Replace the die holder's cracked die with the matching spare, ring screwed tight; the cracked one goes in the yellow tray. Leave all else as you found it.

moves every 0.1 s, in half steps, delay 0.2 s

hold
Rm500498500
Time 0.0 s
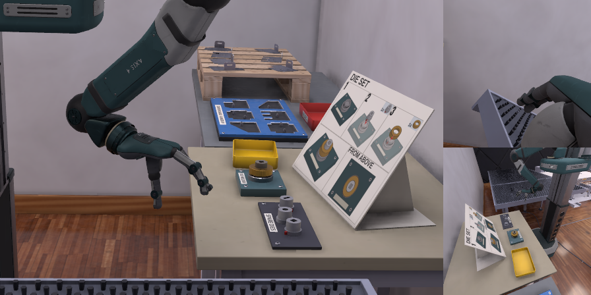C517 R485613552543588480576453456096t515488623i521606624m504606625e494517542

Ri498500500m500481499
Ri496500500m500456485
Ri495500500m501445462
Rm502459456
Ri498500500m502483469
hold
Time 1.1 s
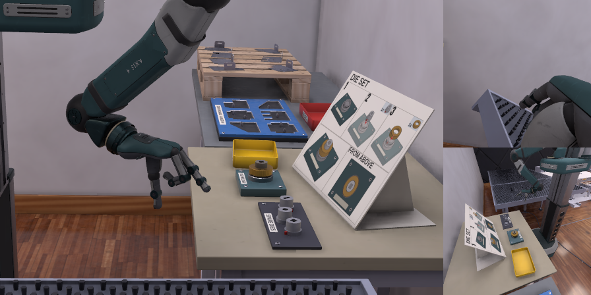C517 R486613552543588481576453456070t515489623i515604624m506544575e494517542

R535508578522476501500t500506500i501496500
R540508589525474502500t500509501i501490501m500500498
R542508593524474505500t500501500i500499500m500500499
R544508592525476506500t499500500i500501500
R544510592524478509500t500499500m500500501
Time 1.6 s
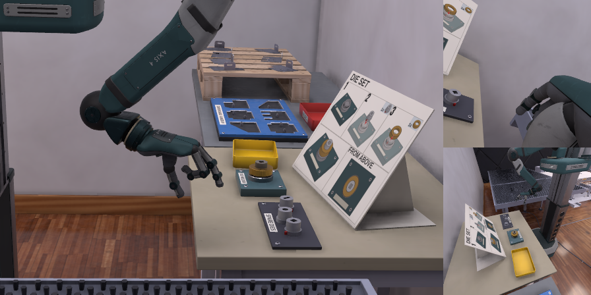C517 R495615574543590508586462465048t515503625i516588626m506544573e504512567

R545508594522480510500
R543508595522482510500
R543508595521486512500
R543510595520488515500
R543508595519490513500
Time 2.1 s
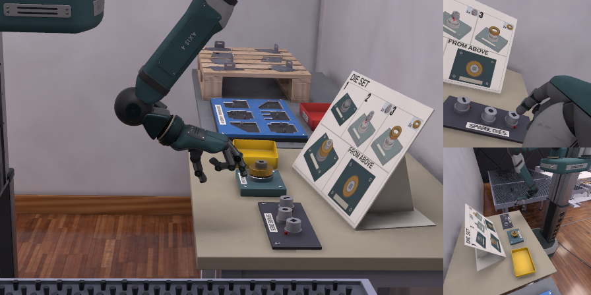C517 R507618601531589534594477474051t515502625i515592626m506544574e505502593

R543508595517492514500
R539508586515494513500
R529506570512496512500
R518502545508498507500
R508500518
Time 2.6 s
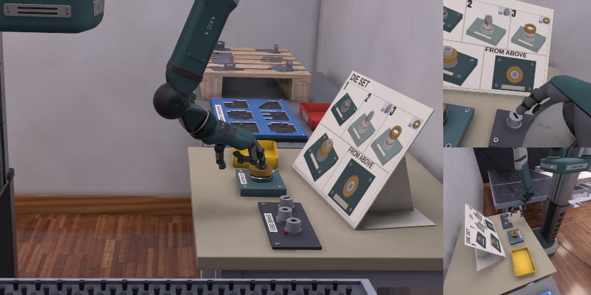C517 R517621624517586549597493478051t515502625i515592626m506544574e501494610

hold
hold
R500502504
R509506525503498501500
R520512548507496501500
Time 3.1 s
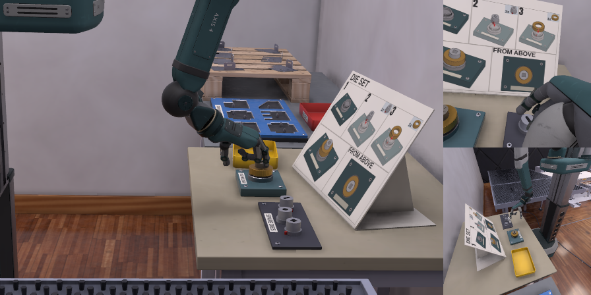C517 R518621627516585550598494479051t515502625i515592626m506544574e500494611

R529520575510494502500
R536524589511494504500
R534526590511494506500
R530530581509494505500t500499500
R520532559505496502500t500504500i500494500m500500499
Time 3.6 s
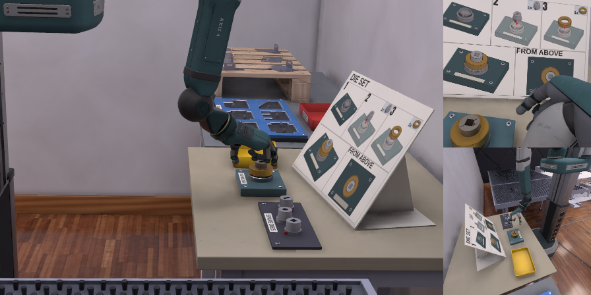C517 R526626647511581558599499483051t515502625i515592626m506544574e496498621

R511534539503496501500t500502500i500498500m500499500
R505530526500496500500t500507500i500493500m500500499
R504524518t500500499i500502500m500500501
R502514510500498500500t500499500
Rt500497500
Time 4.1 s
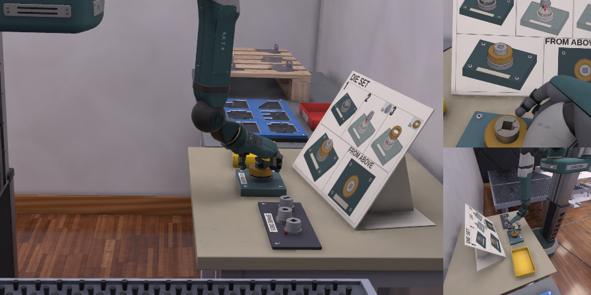C517 R529635658507579560599500487043t515507625i515586626m506544574e493507625

hold
Rt500506500i500495500
Rt500511500i500489500
Rt500511500i500489500
Rt500499500i499500500m500500499
Rt500504500i500495500m500500498
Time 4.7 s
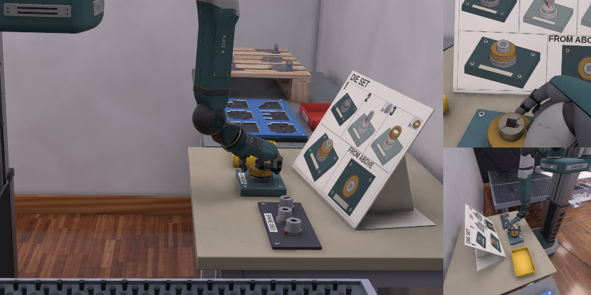C517 R529635659507579560599500488040t515509625i515585626m506544575e493508626

Rt500512498i501486498m500500497
Rt501520497i502479497m500500497
Rm500500497
Rt501522496i502477496m500500497
Rm500500497
Rm500500497
Rm500500497
R500498500489492500500
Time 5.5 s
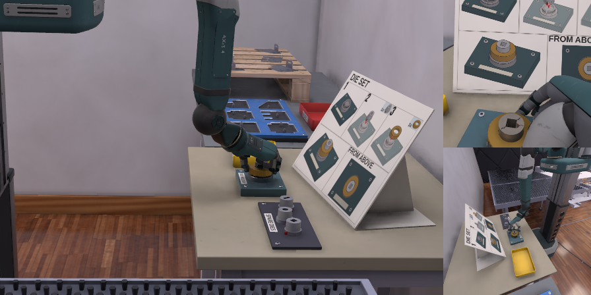C517 R529635659507579560599500488033t515514624i515580625m506544568e493508626

R502496504476482500500m500500497
R502496505465472500500
R503496507458464499500
R503496507459458497500m500501498
R501496508460456494500
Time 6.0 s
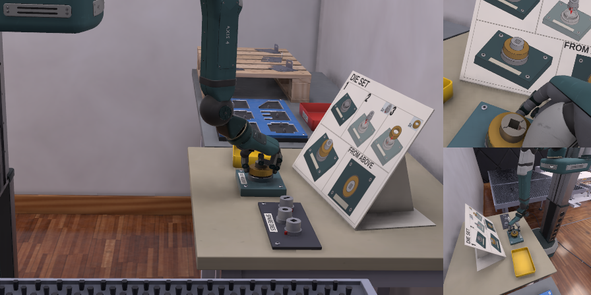C517 R529635659499590544600499504033t516514624i515580625m506544564e493503626

R501496506463454490500
R499498507466454489500
R499498507469454485500
R498498505470452483500
R496498506471452480500
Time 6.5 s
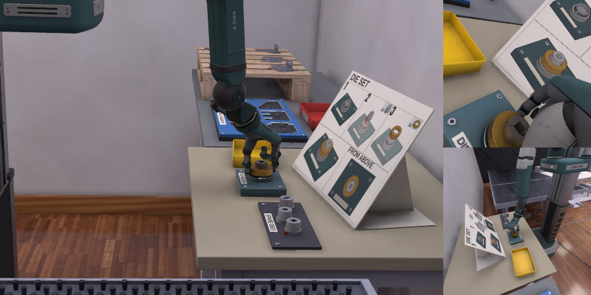C517 R529635660497600506587499549033t517514624i515580625m506545563e492497629

R495498504475452478500
R495500504476452476500
R495500502477452473500
R495500502479454468500
R494502501483458466500t498522496
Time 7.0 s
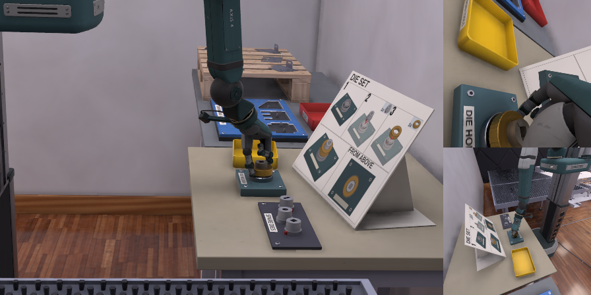C517 R529635660522596485557500582033t517514624i515580625m506545563e490497631

R494502501486466469500
R496502500489474476500t498517498i502483498
R498500501493486485500t500506500i501494500
Rt501499500i500501500
R500500500t500497500i499503500
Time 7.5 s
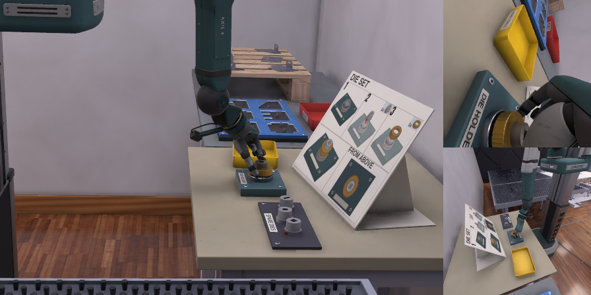C517 R529635660548586484532500595034t516513624i515580626m506545563e488500633

R500500500500500500500t500496500i499505500
Rt499489500i500512500m500499505
Ri500510500m500499506
Rt498494500i500506500m500500506
Ri500501500m500500506
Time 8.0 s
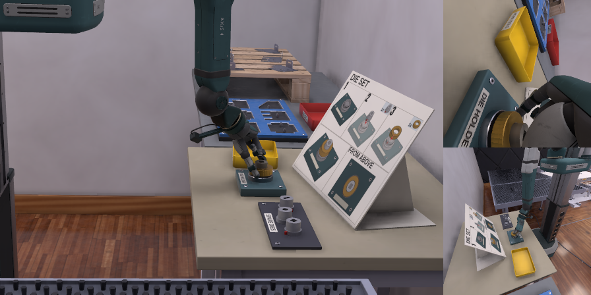C517 R529635660549586484531500595050t516503625i515591626m506544567e488500633

Rt499501500m500500505
hold
Rm500500502
hold
R504500500503504503500
R523498503514522516500
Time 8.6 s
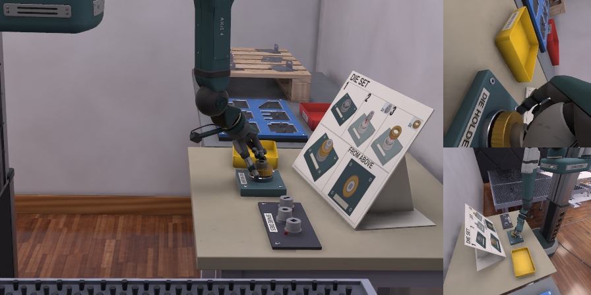C517 R529635660549586484531500595051t515502625i515592626m506544573e488500633

R545494508524542529500
R556492512531552534500
R556496512533554534500
R554498517532554532500
R549498522528550529500t505509501
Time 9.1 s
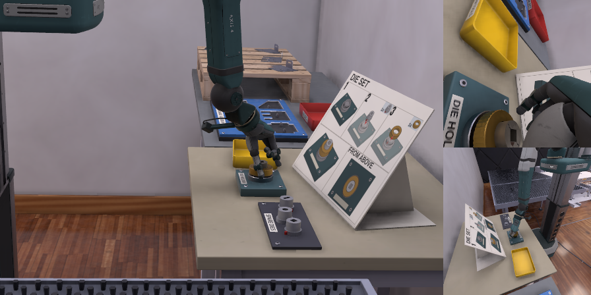C517 R536635661529595487556494583056t514498624i515592626m506544574e490500630

R529500531521534521500t513510502
R503502536512516512500t518509503
R476502529504502505500t519501502
R462504517501496502500t516494501
R458504499500496500500t511490500
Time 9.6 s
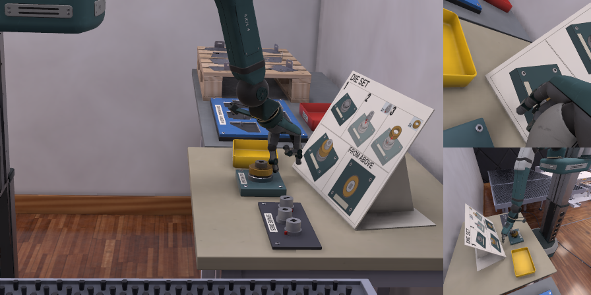C517 R544634671504600503582495557041t511512624i515592626m506544574e490502630

R457502487500496500500t504488499
R463500473500500500500t500488499
R476498461499502498500t497488499
R493498455499504498500t496491499
R509500456500506500500t491494499
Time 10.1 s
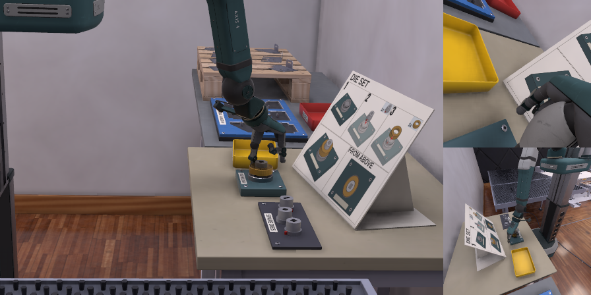C517 R534634669504600503581495559050t528503624i515592626m506544574e490499631

R526500466500508500500t489500500
R539500480500506500500t488504501
R547500501499504498500t488508501
R549500517t490513501
R540500535501498497500t499515501
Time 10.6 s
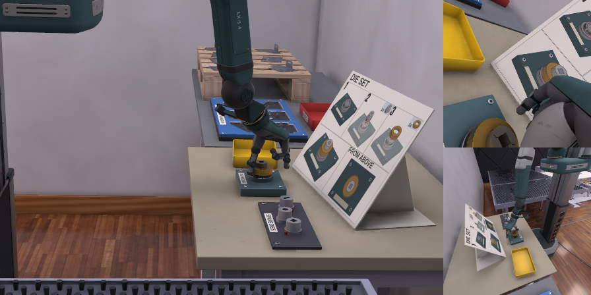C517 R537634660503600503585496553064t520489623i515592626m506544574e493499627

R522502543499496498500t508513502
R497502543500492500500t512508502
R476504535500492500500t514502502
R464504523500492500500t514496501
R457504506500494500500t513491501
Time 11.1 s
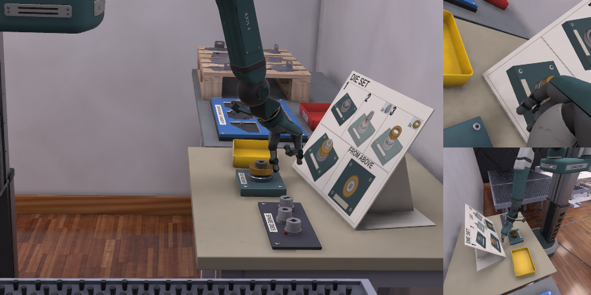C517 R544634669504600503583495556042t504511623i515592626m506544574e491502629

R454504490t510487500
R457504473t504485500
R471502460500502500500t499484499
R488502453500504500500t495486499
R508500455499506498500t493491499
